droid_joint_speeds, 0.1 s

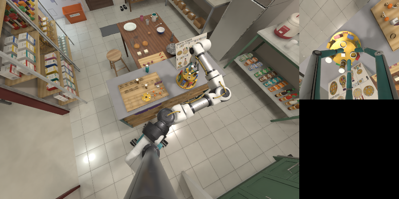R joints 87 121 -76 97 92 -100 -19, 132 -790 222, 0 -2 -100, 100 -7 0, 42, tips 0 -28 199, 24 14 199, -24 14 199. Torso joints 402. Base. Head -50 68. Camera 21 -57 1042, 24 -28 -93, -76 -65 0

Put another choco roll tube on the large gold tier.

[-0.01, -0.08, -0.08, 0.50, 0.08, 0.11, 0.51, 0.76, 0.000, 0.000, 0.000, 0.000, 0.000, 0.000, 0.000, 0.000, 0.000, 0.000, 0.000, 0.000, 0.00, 0.00, 0.00]
